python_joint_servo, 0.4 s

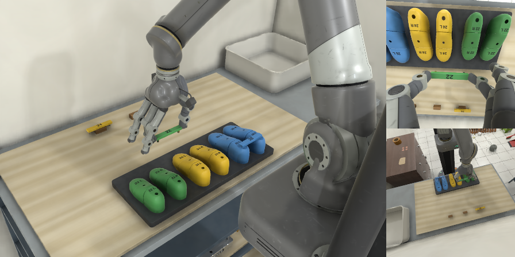R joints 18 25 29 118 -31 47 -78, 526 58 146, 2 0 -100, 0 100 0, 84, tips 0 -57 176, 30 96 176, 0 50 178, -30 100 174. Torso joints 770. Base. Camera -168 576 781, 60 -54 -59, -64 -76 3
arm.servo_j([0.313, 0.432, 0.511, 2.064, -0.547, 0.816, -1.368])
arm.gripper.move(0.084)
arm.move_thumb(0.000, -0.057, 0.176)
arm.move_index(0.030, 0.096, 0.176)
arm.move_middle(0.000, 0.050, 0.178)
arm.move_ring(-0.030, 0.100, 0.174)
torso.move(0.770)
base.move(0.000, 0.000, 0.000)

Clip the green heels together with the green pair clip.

arm.servo_j([0.202, 0.298, 0.576, 2.280, -0.474, 0.717, -1.165])
arm.gripper.move(0.069)
arm.move_thumb(0.000, -0.038, 0.174)
arm.move_index(0.030, 0.095, 0.176)
arm.move_middle(0.000, 0.021, 0.173)
arm.move_ring(-0.030, 0.095, 0.176)
